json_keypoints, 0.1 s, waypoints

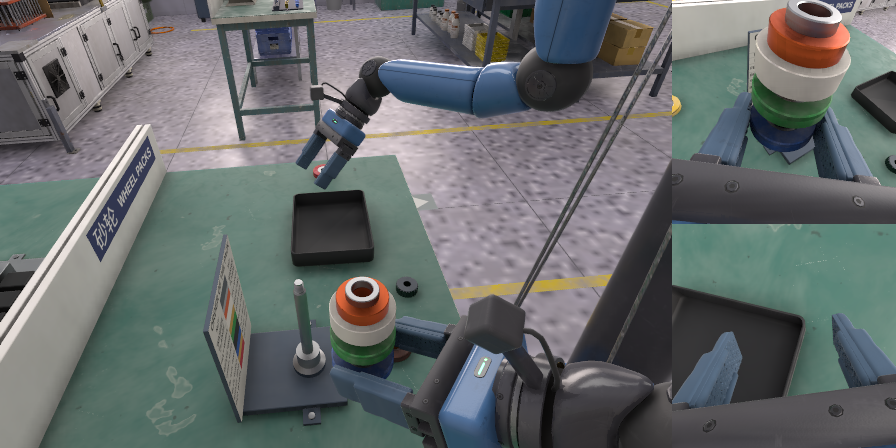R 327 -505 90, 69 -2 -73, -3 -100 0, 81. L 512 -13 209, 40 -85 -34, -90 -43 0, 55. Camera 634 171 531, -36 -70 -62, -87 49 -4
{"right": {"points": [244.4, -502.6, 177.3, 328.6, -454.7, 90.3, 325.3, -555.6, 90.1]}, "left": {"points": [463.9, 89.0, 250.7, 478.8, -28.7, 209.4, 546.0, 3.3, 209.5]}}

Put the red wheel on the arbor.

{"right": {"points": [194.6, -554.7, 171.4, 288.5, -517.6, 88.9, 272.6, -618.5, 88.6]}, "left": {"points": [463.1, 88.8, 251.4, 482.8, -26.7, 210.0, 541.3, 1.2, 210.6]}}
